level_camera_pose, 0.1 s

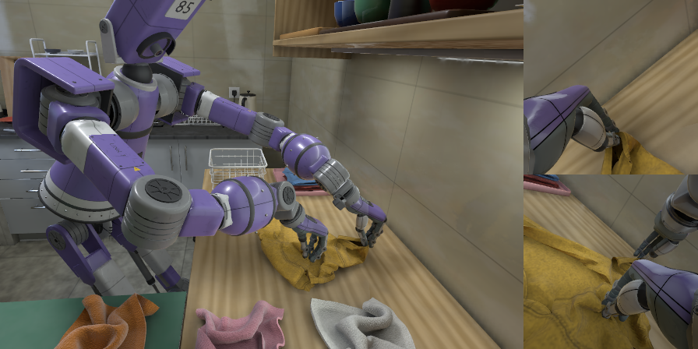R 143 505 676, 3 100 1, 94 -3 34, 0, tips 15 41 126, 22 53 126, 3 51 127, -13 47 122. L 309 475 690, 10 100 0, -100 10 0, 0, tips 15 -38 125, 20 -50 126, 3 -47 126, -13 -47 122. Base. Camera 528, 1 38 92, 100 -4 0
R536626419503600501594497534000t500500500i500500500m500500500r500500500 L577619423510600500400510500000t500500500i500500500m500500500r500500500 B500500500

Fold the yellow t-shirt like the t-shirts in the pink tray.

R535624419t502528489i498485494m501490495 Lt502477490i499513495m501507496r500499500
